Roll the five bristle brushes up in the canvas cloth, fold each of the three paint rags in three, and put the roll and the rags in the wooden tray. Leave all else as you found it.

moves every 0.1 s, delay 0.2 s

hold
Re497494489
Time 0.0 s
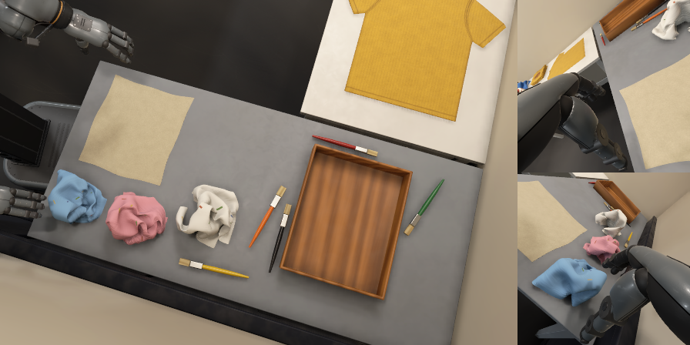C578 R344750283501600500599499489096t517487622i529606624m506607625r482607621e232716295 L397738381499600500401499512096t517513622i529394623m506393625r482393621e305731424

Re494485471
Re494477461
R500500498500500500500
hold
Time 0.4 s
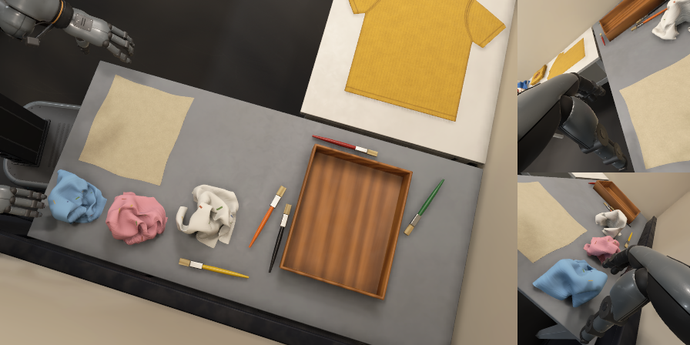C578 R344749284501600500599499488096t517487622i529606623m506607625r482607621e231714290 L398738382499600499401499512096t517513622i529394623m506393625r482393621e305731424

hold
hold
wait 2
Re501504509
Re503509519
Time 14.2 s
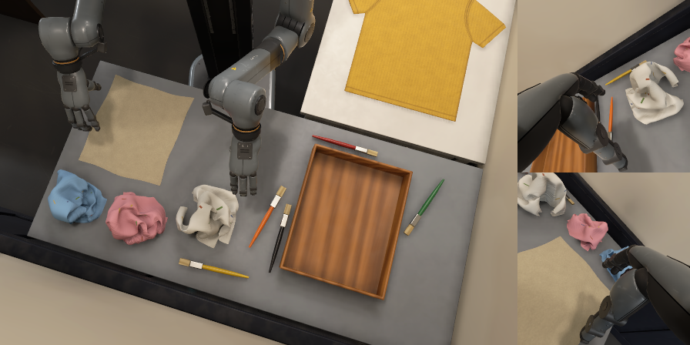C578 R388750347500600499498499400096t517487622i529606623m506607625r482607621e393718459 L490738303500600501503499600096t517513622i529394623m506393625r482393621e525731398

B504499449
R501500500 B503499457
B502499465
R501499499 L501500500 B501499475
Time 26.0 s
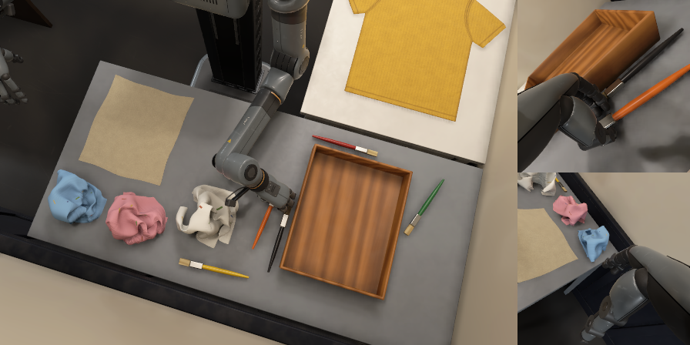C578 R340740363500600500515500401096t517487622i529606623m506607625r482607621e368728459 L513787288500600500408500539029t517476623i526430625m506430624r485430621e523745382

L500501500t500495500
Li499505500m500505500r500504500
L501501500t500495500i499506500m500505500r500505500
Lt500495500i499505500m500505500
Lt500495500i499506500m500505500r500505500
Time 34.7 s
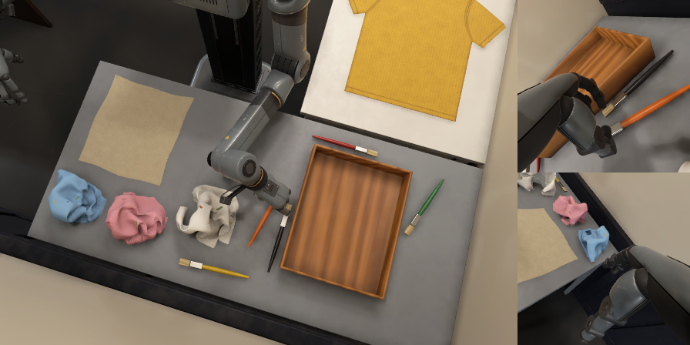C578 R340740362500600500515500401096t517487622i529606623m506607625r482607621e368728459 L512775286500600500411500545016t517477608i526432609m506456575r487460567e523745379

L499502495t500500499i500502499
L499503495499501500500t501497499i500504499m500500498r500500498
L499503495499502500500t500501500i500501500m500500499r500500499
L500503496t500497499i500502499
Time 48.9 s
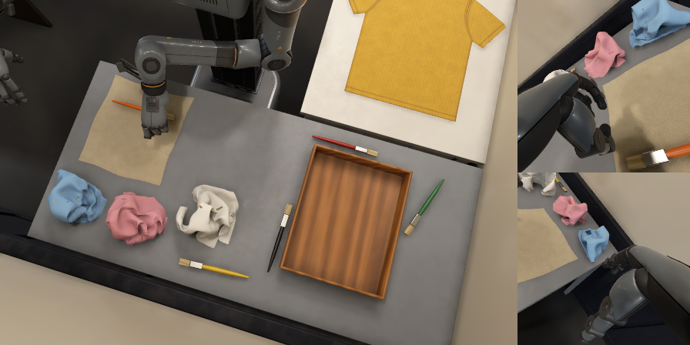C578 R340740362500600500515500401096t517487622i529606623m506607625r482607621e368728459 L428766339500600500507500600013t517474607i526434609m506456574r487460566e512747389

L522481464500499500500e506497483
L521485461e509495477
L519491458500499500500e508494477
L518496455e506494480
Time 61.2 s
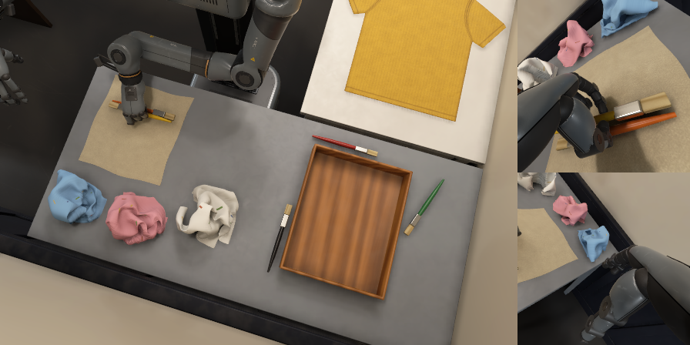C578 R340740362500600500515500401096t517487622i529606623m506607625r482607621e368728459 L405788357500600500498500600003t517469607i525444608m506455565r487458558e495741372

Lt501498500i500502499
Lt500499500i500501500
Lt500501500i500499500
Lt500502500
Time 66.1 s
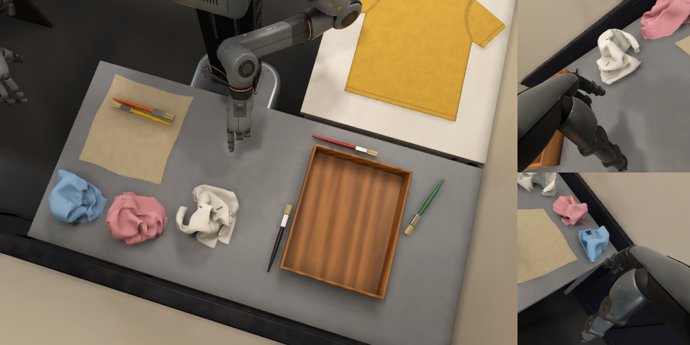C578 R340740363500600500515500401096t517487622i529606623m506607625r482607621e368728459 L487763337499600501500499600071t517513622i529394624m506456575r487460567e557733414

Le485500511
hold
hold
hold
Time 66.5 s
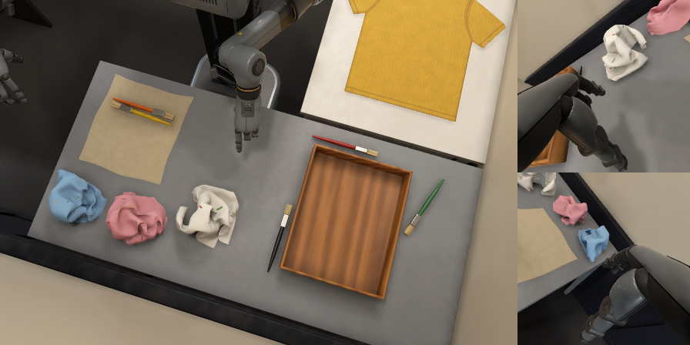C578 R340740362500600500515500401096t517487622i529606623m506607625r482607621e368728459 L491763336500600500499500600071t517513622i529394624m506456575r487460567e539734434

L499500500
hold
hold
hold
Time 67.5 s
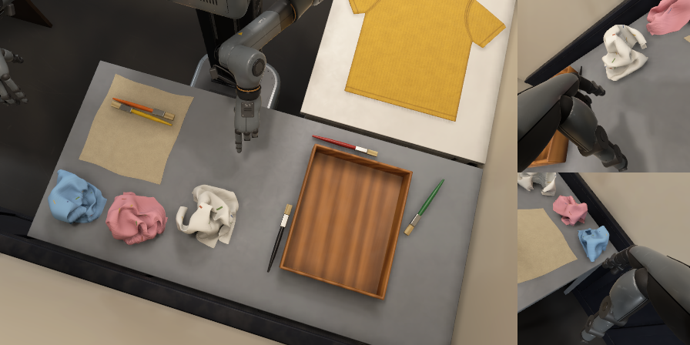C578 R340740362500600500515500401096t517487622i529606623m506607625r482607621e368728459 L491763336500600500499500600071t517513622i529394624m506456575r487460567e539734434

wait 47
L506502494
L513503487
L522505478
L529507471
L533508469
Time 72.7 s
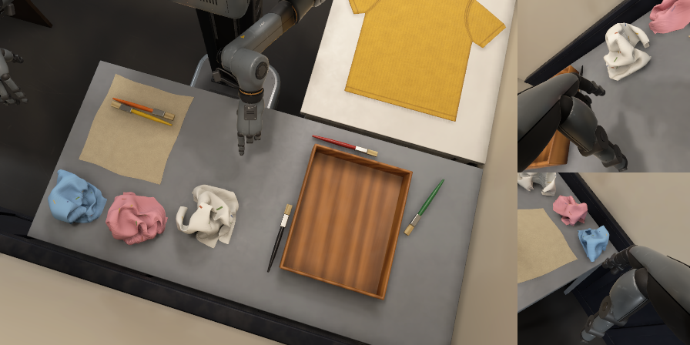C578 R340740362500600500515500401096t517487622i529606623m506607625r482607621e368728459 L494764334500600500499500600071t517513622i529394624m506456575r487460567e539735432

L534507469
L537504475
L540501482
L543499488
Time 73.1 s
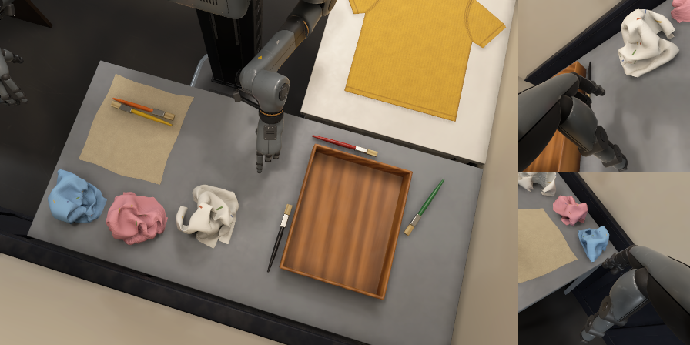C578 R340740362500600500515500401096t517487622i529606623m506607625r482607621e368728459 L507767321499600500499500600071t517513622i529394624m506456575r487460567e543737425

L546498492
L546497495
L546497495
L545497497
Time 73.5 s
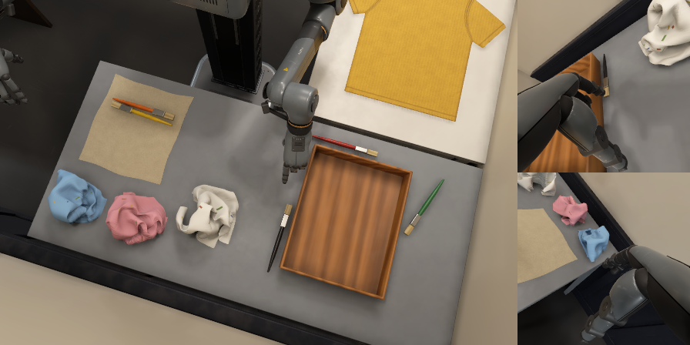C578 R340740362500600500515500401096t517487622i529606623m506607625r482607621e368728459 L526767315499600500499500600071t517513622i529394624m506456575r487460567e550734424

L544498500
L541500510
L538502521
L536502528
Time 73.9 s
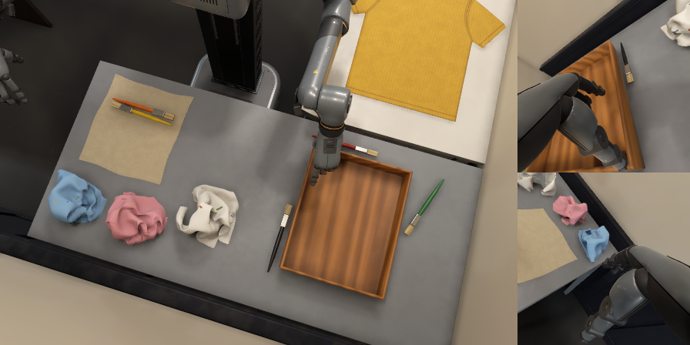C578 R340740362500600500515500401096t517487622i529606623m506607625r482607621e368728459 L546766314499600500499500600071t517513622i529394624m506456575r487460567e557728426

L534503531
L532505531
L530507530
L523510526501500500500
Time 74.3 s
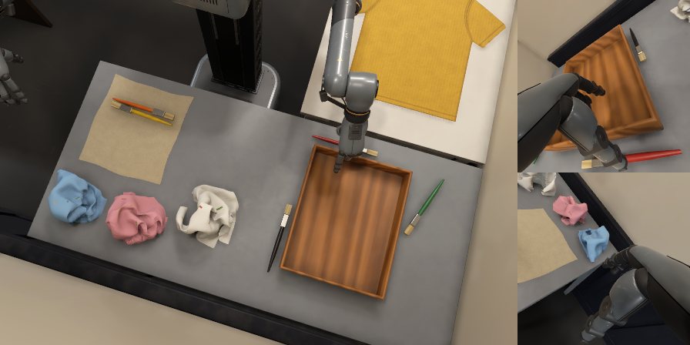C578 R340740362500600500515500401096t517487622i529606623m506607625r482607621e368728459 L563767325500600499499501600071t517513622i529394624m506456575r487460567e558719438

L516514522e486499513
L511516518500501500500e482506510
L507517516e483507508
L504514512e486507505
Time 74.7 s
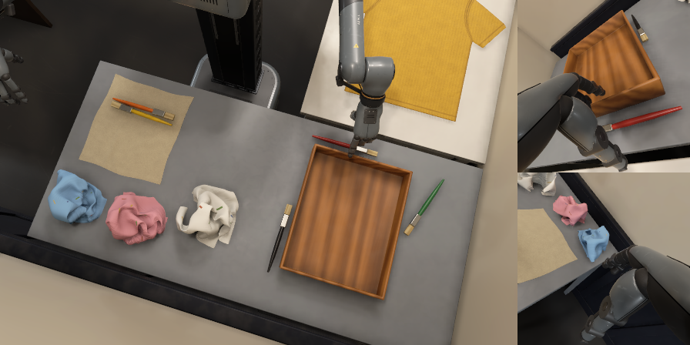C578 R340740362500600500515500401096t517487622i529606623m506607625r482607621e368728459 L573771337500600500499500600071t517513622i529394624m506456575r487460567e555714447

L504513510e489506502
L503511506i499508503e494504500
Li499512505
L502508502504500499500i498515506
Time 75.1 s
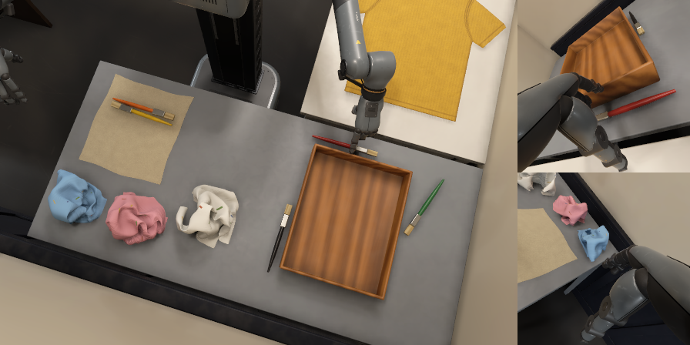C578 R339740363500600500515500401096t517487622i529606623m506607625r482607621e368728459 L575775342500600497500503600075t517513622i530386620m506456575r487460567e548716450

Li498517506
Li498519507
Li498520507
Li498522507
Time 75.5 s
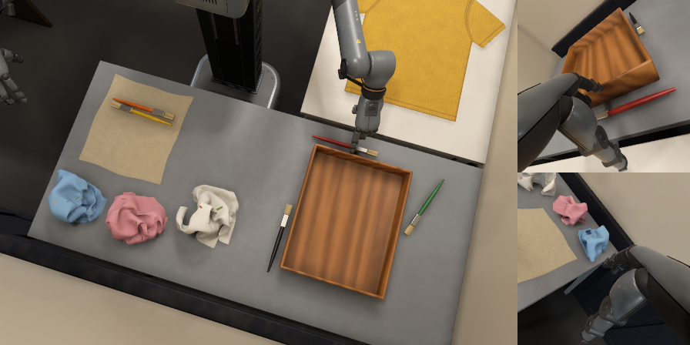C578 R339740363500600500515500401096t517487622i529606623m506607625r482607621e368728460 L575775342500600496500504600076t517513622i530386620m506456575r487460567e548716450

Li497523507
Li497524507
Li497526507
Li497527507
Li497528507
Li497529507
Li497530507
Li497531507
Li497526506
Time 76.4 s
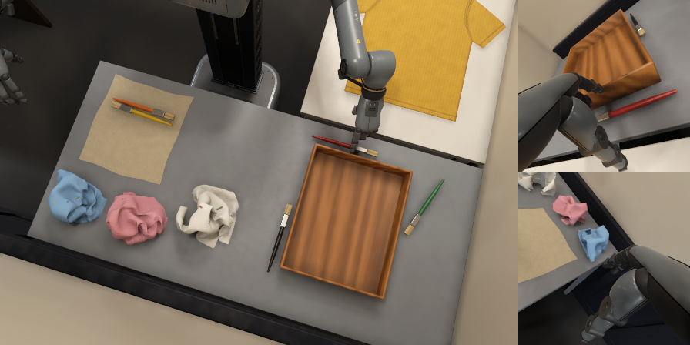C578 R339740363500600500515500401096t517487622i529606623m506607625r482607621e368728460 L575775341500600495500505600074t517513622i530389622m506456575r487460567e547716450

Li501488498
Li502479496
Li502481495
L499499499
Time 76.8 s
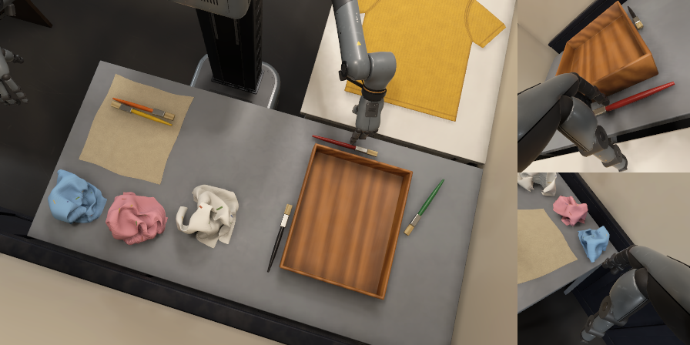C578 R340739362500600500515500401096t517487622i529606623m506607625r482607621e368728459 L576778343500600499500501600062t517513622i527414628m506456575r487460567e548717450

hold
hold
hold
L500500501
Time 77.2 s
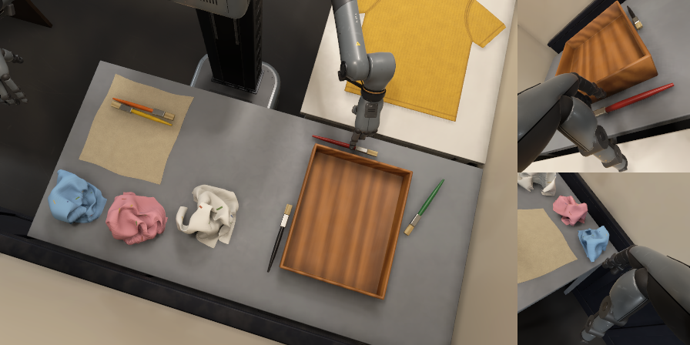C578 R340740362500600500515500401096t517487622i529606623m506607625r482607621e368728459 L575777343500600500500500600069t517513622i529399625m506456575r487460567e548717449

hold
L500498500
L500496499
L500493499e500501500
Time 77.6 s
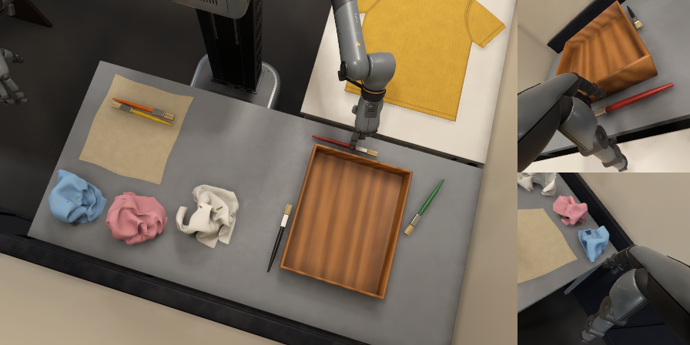C578 R340740362500600500515500401096t517487622i529606623m506607625r482607621e368728459 L575777343500600500500500600069t517513622i529399625m506456575r487460567e548717449

L500490500e497503500
L500492502e494504500
L500497503e492505500
L501504503e493505499
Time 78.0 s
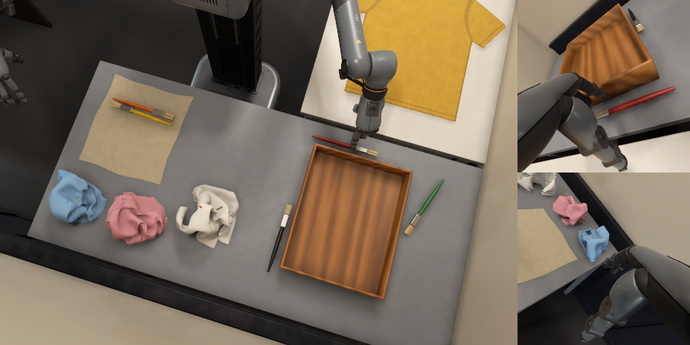C578 R340740362500600500515500401096t517487622i529606623m506607625r482607621e368728459 L575774343500600500500500600069t517513622i529399625m506456575r487460567e548717450

L500510501e496505498
L500514501e497504498
L500515500e497504498
L501512500e498503497
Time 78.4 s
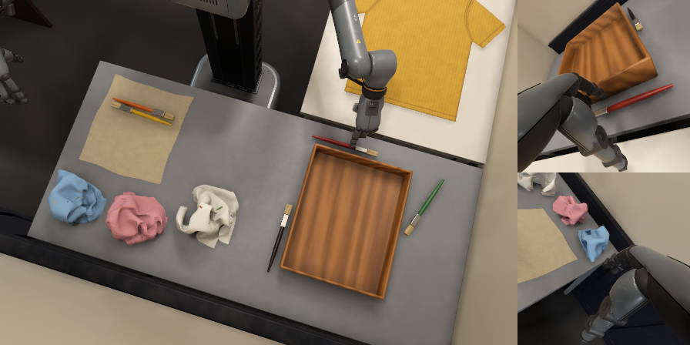C578 R340740362500600500515500401096t517487622i529606623m506607625r482607621e368728459 L575776343500600500500500600069t517513622i529399625m506456575r487460567e545719449

L500508500
L500505500
hold
hold
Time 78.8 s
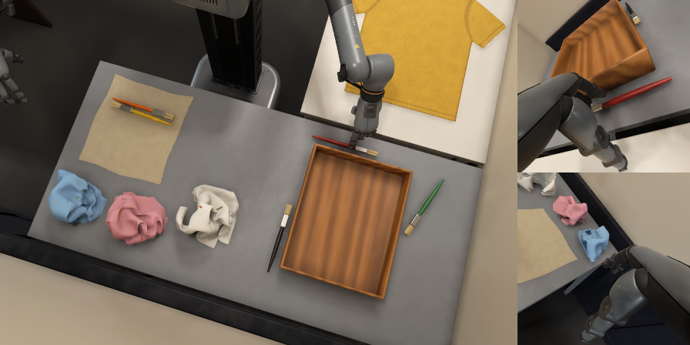C578 R340740362500600500515500401096t517487622i529606623m506607625r482607621e368728459 L575781344500600500500500600069t517513622i529399625m506456575r487460567e544720449

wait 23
L499501499
L499502497
L499504495
L499506495
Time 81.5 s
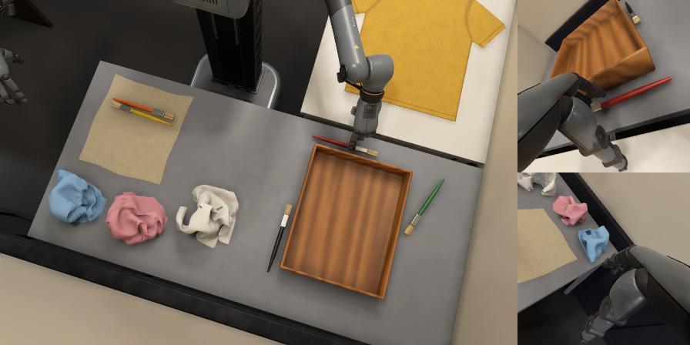C578 R340740362500600500515500401096t517487622i529606623m506607625r482607621e368728459 L575781343500600500500500600069t517513622i529399625m506456575r487460567e544721448

L499507497
L499507498
L500508499
L500508500
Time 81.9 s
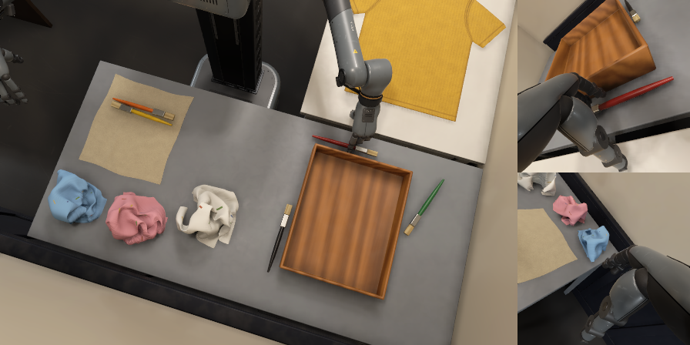C578 R340740362500600500515500401096t517487622i529606623m506607625r482607621e368728459 L575784342500600500500500600069t517513622i529399625m506456575r487460567e544722447

L500506500
L500503500
hold
hold
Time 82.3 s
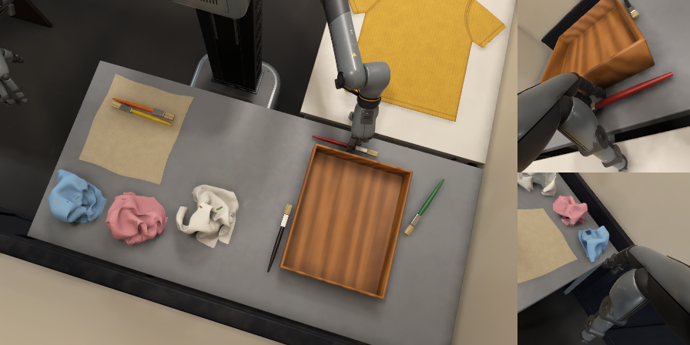C578 R340740362500600500515500401096t517487622i529606623m506607625r482607621e368728459 L575787341500600500500500600069t517513622i529399625m506456575r487460567e544723446

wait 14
L500501501
L501501502
L501500504
L502500505
L502500506
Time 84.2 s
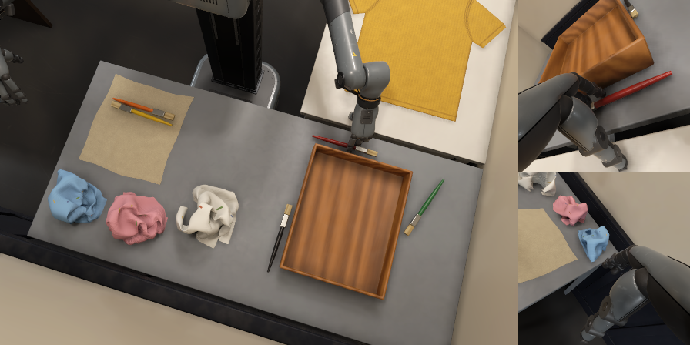C578 R340740362500600500515500401096t517487622i529606623m506607625r482607621e368728459 L575787342500600500500500600070t517513622i529398625m506456575r487460567e543723446

L502500506
L501500505i500496499
L501500505i500497499
L501500504
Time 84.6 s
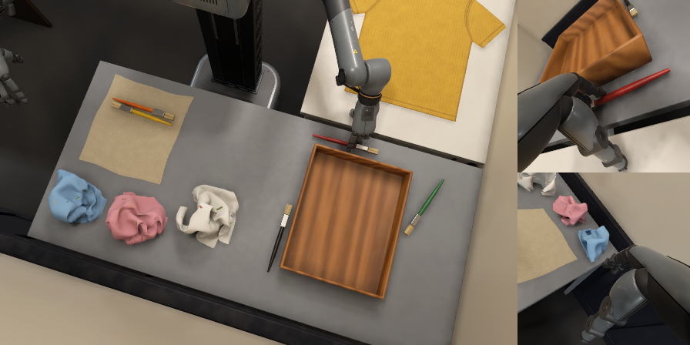C578 R340740362500600500515500401096t517487622i529606623m506607625r482607621e368728459 L576787344500600500500500600070t517513622i529398625m506456575r487460567e543722448

L501500503
hold
hold
hold
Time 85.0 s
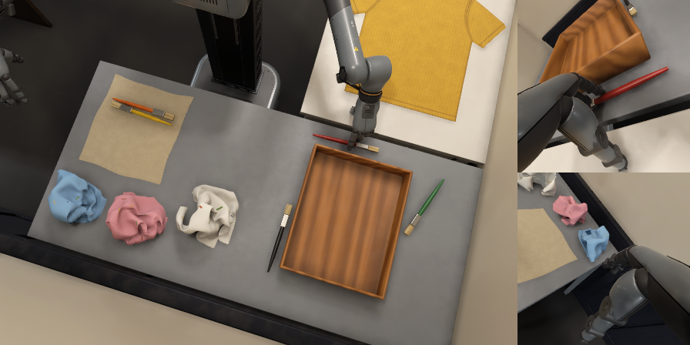C578 R340740362500600500515500401096t517487622i529606623m506607625r482607621e368728459 L576787346500600500500500600071t517513622i529395624m506456575r487460567e543721449

hold
hold
hold
hold
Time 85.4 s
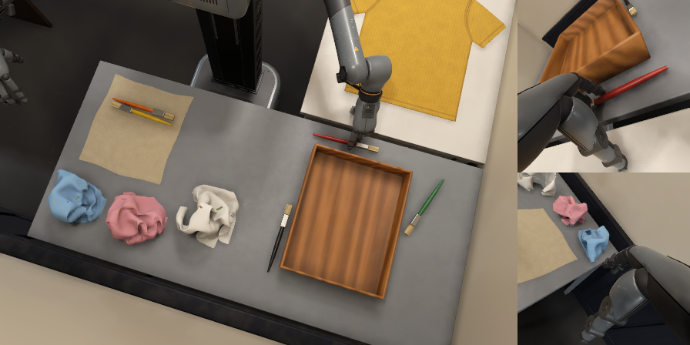C578 R340740362500600500515500401096t517487622i529606623m506607625r482607621e368728459 L576787346500600500500500600071t517513622i529395624m506456575r487460567e543721449

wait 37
L500500501
L500500502
L500499504
L501499505
L501498504
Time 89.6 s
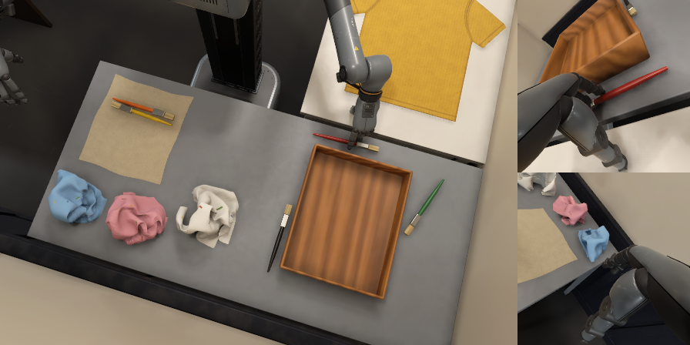C578 R340740362500600500515500401096t517487622i529606623m506607625r482607621e368728459 L576787347500600500500500600071t517513622i529395624m506456575r487460567e543720449

L500496502
L500494500
L500493498
L499493497
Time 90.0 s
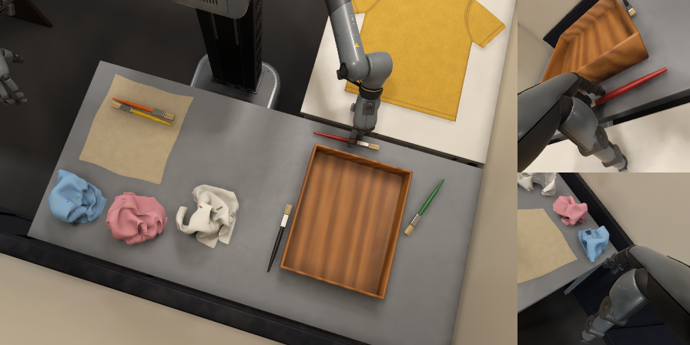C578 R340740362500600500515500401096t517487622i529606623m506607625r482607621e368728459 L576786348500600500500500600071t517513622i529395624m506456575r487460567e542719450

L499495498
hold
hold
hold
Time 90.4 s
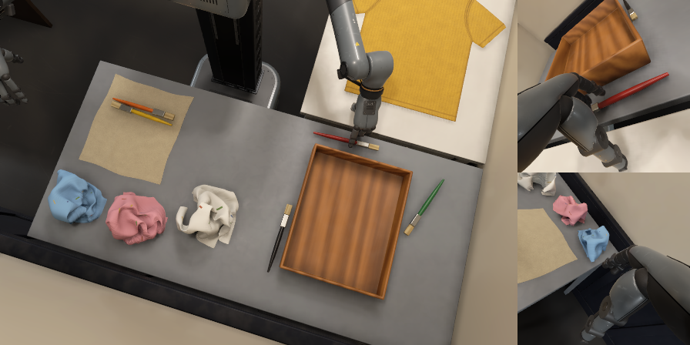C578 R340740362500600500515500401096t517487622i529606623m506607625r482607621e368728459 L576783347500600500500500600071t517513622i529395624m506456575r487460567e543719451

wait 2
Lt501497501i500503501
L500500499t500487502i499510501
L500500498t500483500i498515501
L500500497t500485496i499512498
L500501497t500488490i499511492
L500501497t500488486i499512485
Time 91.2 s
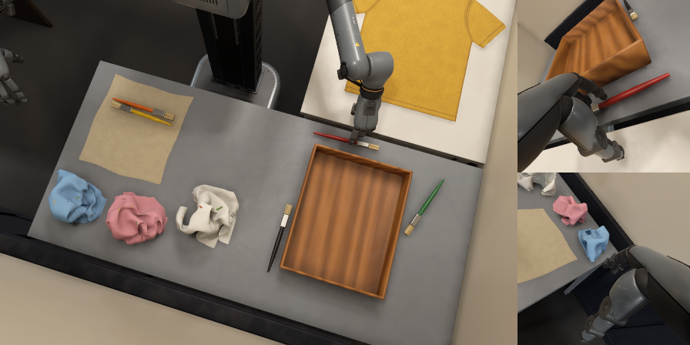C578 R340740362500600500515500401096t517487622i529606623m506607625r482607621e368728459 L576783347500600500500500600050t517499623i528408625m506456575r487460567e543719450

L500500497t500489489i499511487
L500500496t500490494i499510492
L500501496t500491498i499510498
L499501496t500495499i499506499
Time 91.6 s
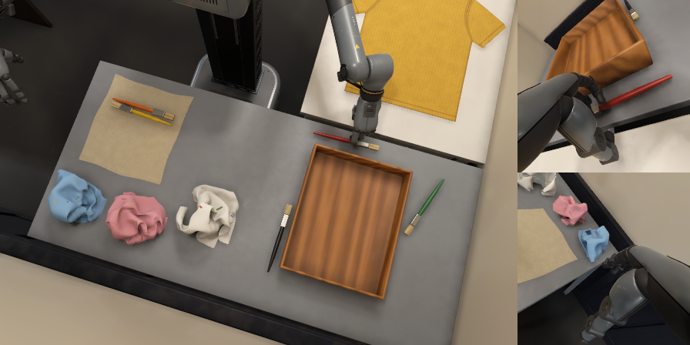C578 R340740362500600500515500401096t517487622i529606623m506607625r482607621e368728459 L576784345500600500500500600027t517484609i527423610m506456575r487460567e544720449

L499501496i499505500
L500501496i500503500
L500501497t500499500
L500500497t500497500
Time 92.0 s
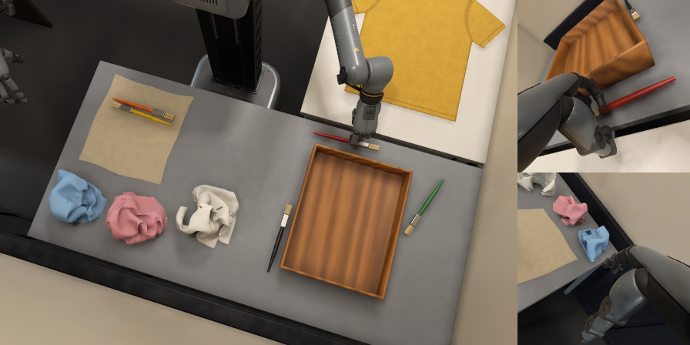C578 R340740362500600500515500401096t517487622i529606623m506607625r482607621e368728459 L576784343500600500500500600017t517477608i526432609m506456575r487460567e544721448

L500500496t500500499i500502499
L500501496t501498499i500504498m500500498r500500498
L499501496t500501500i500501500m500499500r500501500
L499501496t500498500i500501500m500500499r500500499
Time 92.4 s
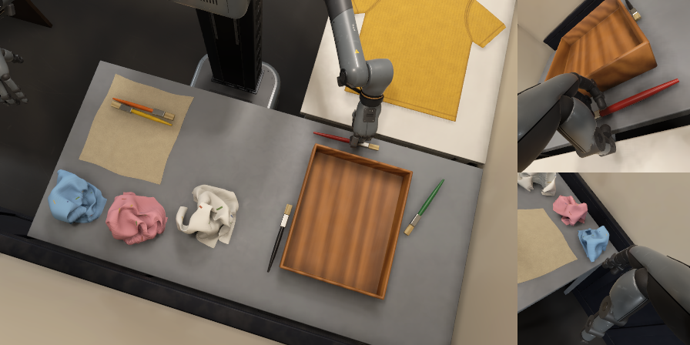C578 R340740362500600500515500401096t517487622i529606623m506607625r482607621e368728459 L576784342500600500500500600014t517476607i526434609m506456575r487460567e545722447

L500501497i500498501m500500501r500500501
L500500497t500499500
L500500496
L500501496i500499500
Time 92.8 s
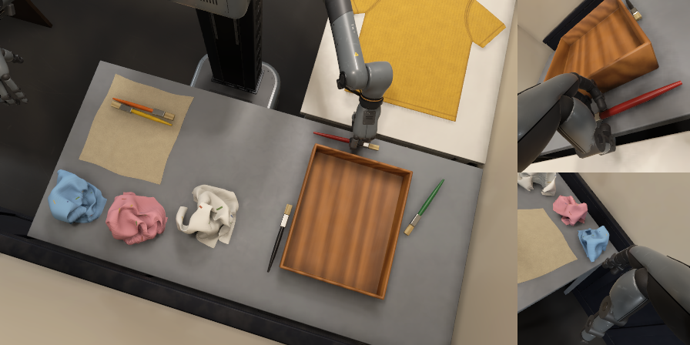C578 R340740362500600500515500401096t517487622i529606623m506607625r482607621e368728459 L576785340500600500500500600012t518474607i526435609m506456574r487460566e545723445

L499501496
L499501496
L500500497
L500500498
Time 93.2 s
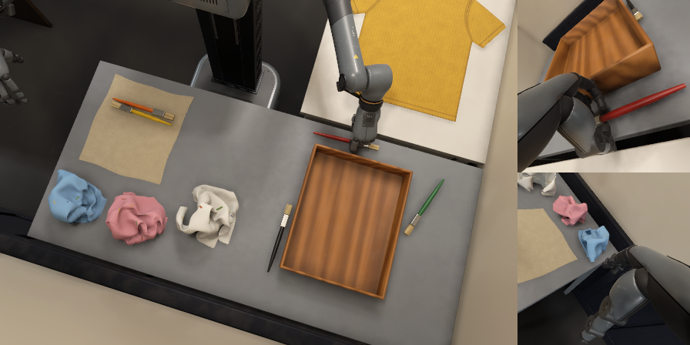C578 R340740362500600500515500401096t517487622i529606623m506607625r482607621e368728459 L575785338500600500500500600013t518474607i526434609m506456575r487460567e546724444

L500500498
hold
hold
L500501499t500503500i501496500
L501502500t500504500i501495500
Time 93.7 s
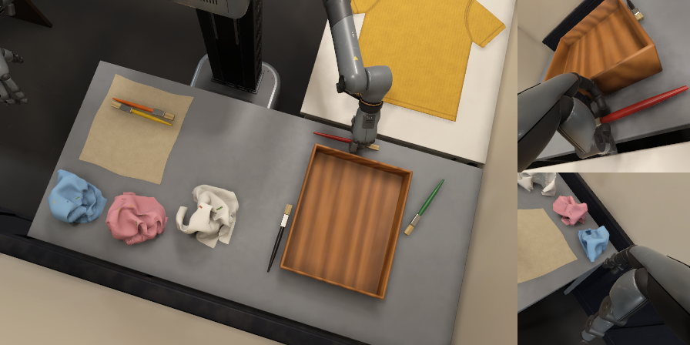C578 R340740362500600500515500401096t517487622i529606623m506607625r482607621e368728459 L575785338500600500500500600013t518474607i526434609m506456575r487460567e546724443

L501504500i501494500
L501504499
L501505499
L501505500
